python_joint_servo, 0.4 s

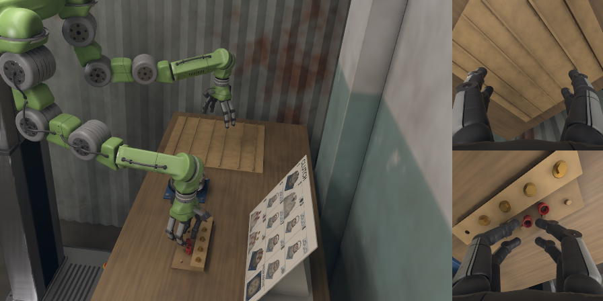R joints 13 5 65 25 142 116 -111, 561 -308 28, 0 0 -100, -50 -86 0, 26, tips 19 -21 147, 18 21 147, -18 21 147, -18 -20 146. L joints 16 19 61 25 48 -132 -12, 593 341 122, 0 0 -100, -71 71 0, 126, tips 18 76 146, 18 -76 146, -18 -71 147, -18 72 147. Torso joints 759. Base. Camera 716 -1354 975, -4 86 -51, 99 9 8
right.servo_j([0.229, 0.084, 1.130, 0.430, 2.475, 2.018, -1.943])
right.gripper.move(0.026)
right.move_thumb(0.019, -0.021, 0.147)
right.move_index(0.018, 0.021, 0.147)
right.move_middle(-0.018, 0.021, 0.147)
right.move_ring(-0.018, -0.020, 0.146)
left.servo_j([0.275, 0.326, 1.069, 0.429, 0.843, -2.299, -0.217])
left.gripper.move(0.126)
left.move_thumb(0.018, 0.076, 0.146)
left.move_index(0.018, -0.076, 0.146)
left.move_middle(-0.018, -0.071, 0.147)
left.move_ring(-0.018, 0.072, 0.147)
torso.move(0.759)
base.move(0.000, 0.000, 0.000)

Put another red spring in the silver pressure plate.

right.servo_j([0.229, 0.084, 1.125, 0.433, 2.479, 2.011, -1.940])
right.gripper.move(0.023)
right.move_thumb(0.019, -0.018, 0.147)
right.move_index(0.018, 0.018, 0.147)
right.move_middle(-0.018, 0.018, 0.147)
right.move_ring(-0.018, -0.018, 0.147)
